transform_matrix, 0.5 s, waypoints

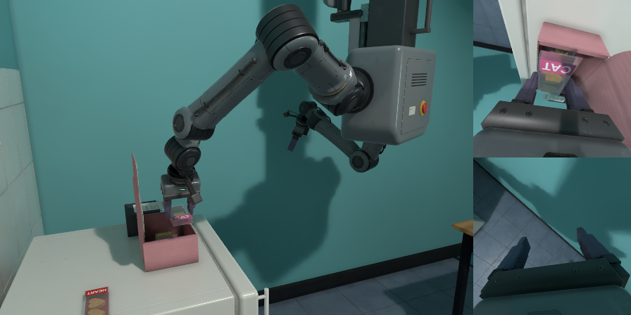R 579 -331 1019, 46 -8 -89, 39 -88 28, 94. L 322 581 997, 42 -20 -89, 43 90 0, 53. Camera -428 1124 1355, 68 -70 -22, -72 -69 -2
right matrix: 0.799 0.393 0.456 0.579 0.475 -0.877 -0.076 -0.331 0.370 0.277 -0.887 1.019; gripper: 0.094
left matrix: -0.802 0.429 0.417 0.322 0.378 0.903 -0.203 0.581 -0.463 -0.005 -0.886 0.997; gripper: 0.053

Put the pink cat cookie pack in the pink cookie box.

right matrix: 0.799 0.393 0.456 0.579 0.474 -0.877 -0.076 -0.331 0.370 0.277 -0.887 1.019
left matrix: -0.796 0.444 0.411 0.383 0.397 0.896 -0.199 0.568 -0.457 0.005 -0.889 0.979; gripper: 0.047
